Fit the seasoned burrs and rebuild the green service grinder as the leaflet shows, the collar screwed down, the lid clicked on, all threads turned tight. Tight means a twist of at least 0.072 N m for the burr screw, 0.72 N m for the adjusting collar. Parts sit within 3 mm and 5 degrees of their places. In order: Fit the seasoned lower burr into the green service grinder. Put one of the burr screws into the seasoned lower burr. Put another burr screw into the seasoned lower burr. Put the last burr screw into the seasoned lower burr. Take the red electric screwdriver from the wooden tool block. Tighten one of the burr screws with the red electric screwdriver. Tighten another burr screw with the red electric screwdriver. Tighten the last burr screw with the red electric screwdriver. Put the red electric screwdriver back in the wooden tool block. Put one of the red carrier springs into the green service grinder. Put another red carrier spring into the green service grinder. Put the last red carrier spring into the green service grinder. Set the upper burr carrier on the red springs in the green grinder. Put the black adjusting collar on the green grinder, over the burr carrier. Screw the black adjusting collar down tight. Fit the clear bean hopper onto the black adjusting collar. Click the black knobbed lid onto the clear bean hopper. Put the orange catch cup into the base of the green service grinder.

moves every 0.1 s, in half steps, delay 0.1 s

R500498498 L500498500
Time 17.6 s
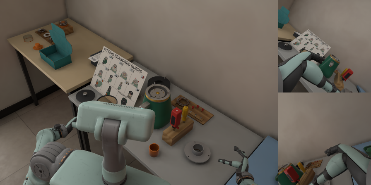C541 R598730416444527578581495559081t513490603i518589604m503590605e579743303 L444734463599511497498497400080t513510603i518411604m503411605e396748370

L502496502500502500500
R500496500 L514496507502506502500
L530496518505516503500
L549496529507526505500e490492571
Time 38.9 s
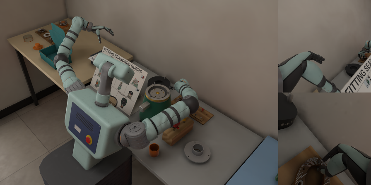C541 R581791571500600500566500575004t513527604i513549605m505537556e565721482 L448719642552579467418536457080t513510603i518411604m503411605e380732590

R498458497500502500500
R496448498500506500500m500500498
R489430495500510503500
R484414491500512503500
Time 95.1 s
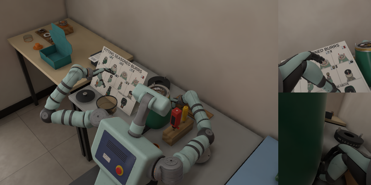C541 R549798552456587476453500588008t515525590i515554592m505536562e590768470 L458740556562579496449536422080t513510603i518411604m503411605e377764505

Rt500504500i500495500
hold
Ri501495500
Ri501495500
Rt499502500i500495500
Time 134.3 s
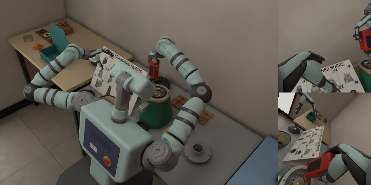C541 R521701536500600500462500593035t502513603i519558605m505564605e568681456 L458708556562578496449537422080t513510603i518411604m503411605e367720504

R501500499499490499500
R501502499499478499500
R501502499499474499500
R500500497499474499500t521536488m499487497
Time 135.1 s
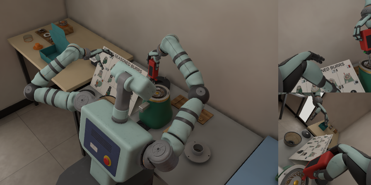C541 R522701537501600499433501574036t516512605i518561605m503562605e566686461 L458708556562579496449536422080t513510603i518411604m503411605e367721504

R498484496t510535488i499479494m500490497
R498478496500504500500
R497478494t507535488i499479493
Rt498534489m501489496
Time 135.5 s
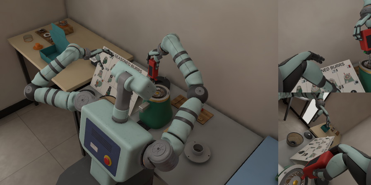C541 R521701537501600499431501572036t518513605i518561606m503562606e566686461 L458708556562579496449536422080t513510603i518411604m503411605e367721504

hold
hold
hold
hold
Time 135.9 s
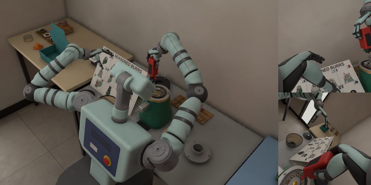C541 R521698536501600499432501573036t514513605i516561605m504562605e565685461 L458708556562578496449537422080t513510603i518411604m503411605e367721503

R504502501
R504502498
hold
R500496494
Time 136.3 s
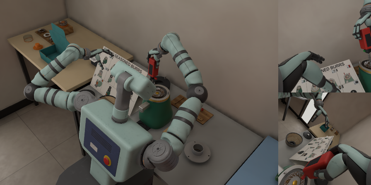C541 R522699537501600499432501573036t514513605i516561605m504562605e565685461 L458708556562579496449536422080t513510603i518411604m503411605e367720504

hold
hold
R512492484500516500500
R526488469500530500500
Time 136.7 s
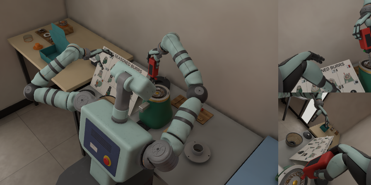C541 R522699537501600499433501574036t514513605i516562605m504562605e565685461 L458708556562578496449537422080t513510603i518411604m503411605e367721504

R531488461500534500500
R531492461500536500500
R527496465500534500500
R525498471500528500500
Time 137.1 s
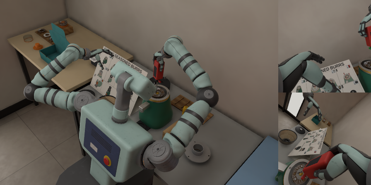C541 R529698528500600499458501591036t514513605i516562605m504562605e575681450 L458708556562578496449537422080t513510603i518411604m503411605e367721504

R514496483500516500500
Rt503533489m500489496
hold
hold
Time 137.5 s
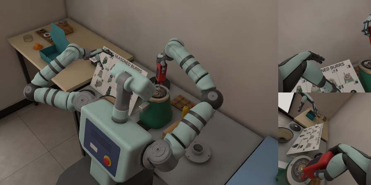C541 R531699527500600499465501594036t515513605i516562605m503562605e577680447 L458708556562578496449537422080t513510603i518411604m503411605e367721504

hold
R500494494500500500500
R498492493
R498490493
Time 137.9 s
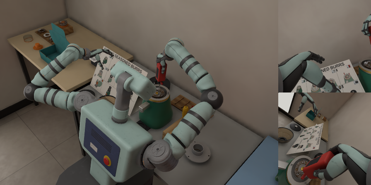C541 R531698526500600499465501594036t515513605i516562605m503562605e577680447 L458708556562578496449537422080t513510603i518411604m503411605e367721504

hold
hold
R497498497500500497500
R494500500501500493500
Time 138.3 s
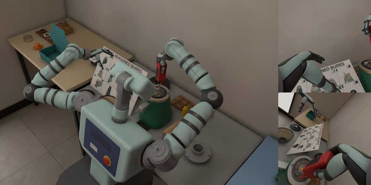C541 R531698526501600499465501594036t515513605i516562605m503562605e577679447 L458708556562578496449537422080t513510603i518411604m503411605e367721504

hold
R497496497
hold
R500496494
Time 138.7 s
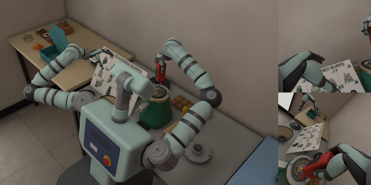C541 R530699527503600499465502594036t515513605i516562605m503562605e576679448 L458708556562578496449537422080t513510603i518411604m503411605e367721504

hold
hold
R501498496
R501500496
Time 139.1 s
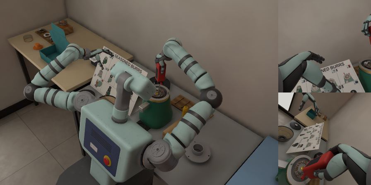C541 R530699527503600499465502594036t515513605i516562605m503562605e576679448 L458708556562579496449537422080t513510603i518411604m503411605e367721504

R501500496
R501500496
Rt501533489
hold
hold
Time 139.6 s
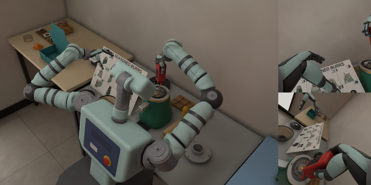C541 R531699526503600499465502594036t515513605i516561605m503562605e577679447 L458708556562578496449537422080t513510603i518411604m503411605e367721504

R500500497
R500504497
hold
R503504497
R501506499
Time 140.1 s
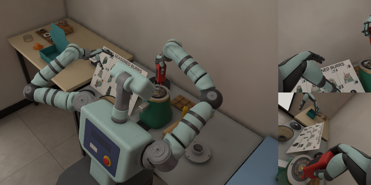C541 R530700526503600499465502594036t515513604i516561605m503562605e577679447 L458708556562578496449537422080t513510603i518411604m503411605e367721504

hold
R500506497499500499500
hold
hold
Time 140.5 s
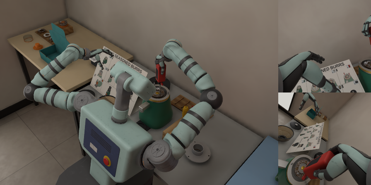C541 R530700526504600499465502594036t515513604i516561605m503561605e577679448 L458708556562578496449537422080t513510603i518411604m503411605e367720504

hold
hold
R503506497
hold
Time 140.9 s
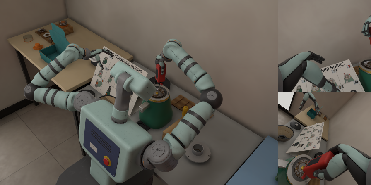C541 R530700526504600499465502594036t515513604i516561605m503561605e577679447 L458708556562578496449537422080t513510603i518411604m503411605e367720504

hold
hold
R501506499
hold
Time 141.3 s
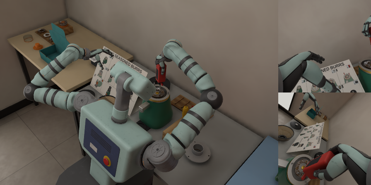C541 R531700526504600499465502594036t515513604i516561605m503561605e577680447 L458708556562578496449537422080t513510603i518411604m503411605e367720504

hold
hold
R501506496t500534489i501479494m501491498
R501508496
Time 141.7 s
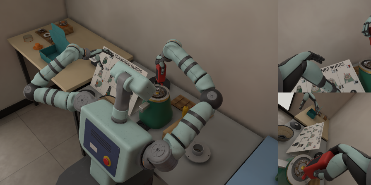C541 R530700526504600499465502594036t514513604i517561605m503562605e577680447 L458708556562578496449537422080t513510603i518411604m503411605e367720504

hold
R501506499
Rt504533490m500488497
hold
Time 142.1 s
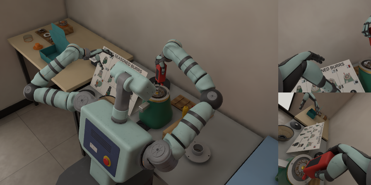C541 R530700526504600499465502594036t511513604i518561605m504563605e577680447 L458708556562578496449537422080t513510603i518411604m503411605e367720504

R501508496t506533490
hold
hold
R501506499
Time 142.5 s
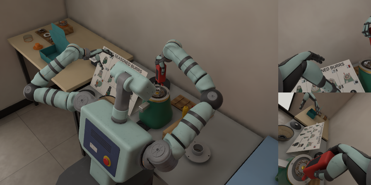C541 R530700526504600499465502594036t513513604i518561605m504562605e577680447 L458708556562578496449537422080t513510603i518411604m503411605e367720504

hold
R501508499500502500500
hold
R500506497
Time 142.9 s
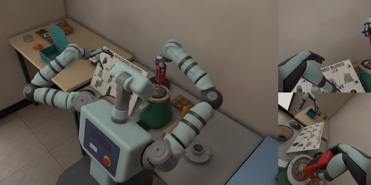C541 R531701526504600500465502594036t514513604i518561605m504562605e577680447 L458708556562578496449537422080t513510603i518411604m503411605e367720504

R501506499t504534489m500489497
R501506499
hold
hold
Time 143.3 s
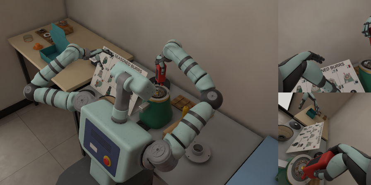C541 R531700526504600499465502594036t515513604i518561605m503562605e577680447 L458708556562578496449537422080t513510603i518411604m503411605e367720504

hold
hold
hold
R501508499
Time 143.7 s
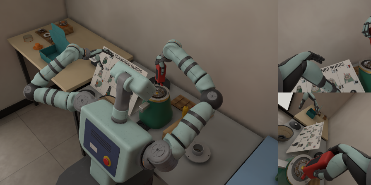C541 R530700526504600499465502594036t515513604i518561605m503562605e577680447 L458708556562578496449537422080t513510603i518411604m503411605e367720504

hold
hold
hold
R501506496
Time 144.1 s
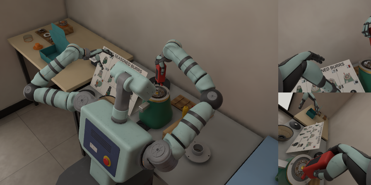C541 R531701526504600500465502594036t515513604i518561605m503562605e577680447 L458708556562578496449537422080t513510603i518411604m503411605e367720504

hold
hold
hold
hold
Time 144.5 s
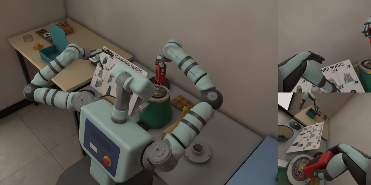C541 R531700526504600499465502594036t515513604i518561605m503562605e577680447 L458708556562578496449537422080t513510603i518411604m503411605e367720504

hold
R501508499
hold
R500506497
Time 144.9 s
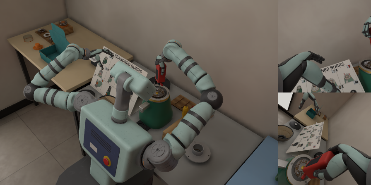C541 R531701526504600500465502594036t515513604i518561605m503562605e577680447 L458708556562578496449537422080t513510603i518411604m503411605e367720504

hold
hold
hold
Rt504534489m500490497
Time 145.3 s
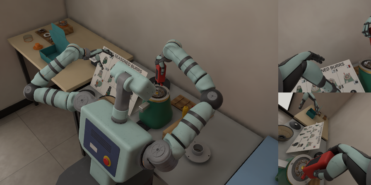C541 R530700526504600499465502594036t515513604i518561605m503562605e577680447 L458708556562578496449537422080t513510603i518411604m503411605e367720504

hold
hold
hold
R501508499
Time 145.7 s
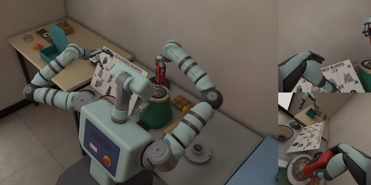C541 R530700526504600499465502594036t517513604i518561605m503561605e577680447 L458708556562578496449537422080t513510603i518411604m503411605e367720504

hold
hold
hold
hold
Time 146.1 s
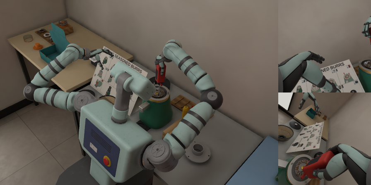C541 R530701526504600499465502594036t517513604i518561605m503561605e577680447 L458708556562578496449537422080t513510603i518411604m503411605e367720504

hold
R501506499
Rt501534489
hold
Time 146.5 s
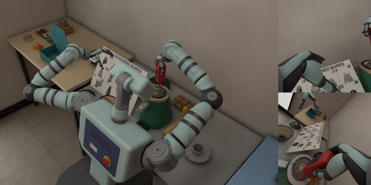C541 R531701526503600499465502594036t517513604i518561605m503561605e577680447 L458708556562578496449537422080t513510603i518411604m503411605e367720504

hold
hold
R500508497
hold
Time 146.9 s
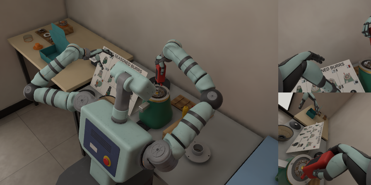C541 R530701526504600499465502594036t517513604i518561605m503561605e577680447 L458708556562578496449537422080t513510603i518411604m503411605e367720504

hold
Rt500534489m501491498
hold
hold
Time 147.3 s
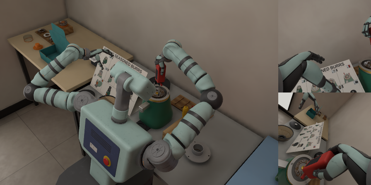C541 R530701526504600499465502594036t516513604i518561605m503562605e577680447 L458708556562578496449537422080t513510603i518411604m503411605e367720504

hold
R503506497
hold
hold
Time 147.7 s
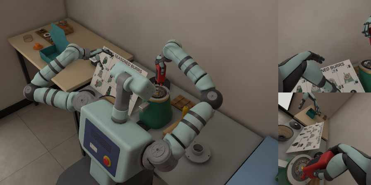C541 R531700526504600499465502594036t515513604i518561605m504562605e577680447 L458708556562578496449537422080t513510603i518411604m503411605e367720504

R500508497
hold
R500506497
hold
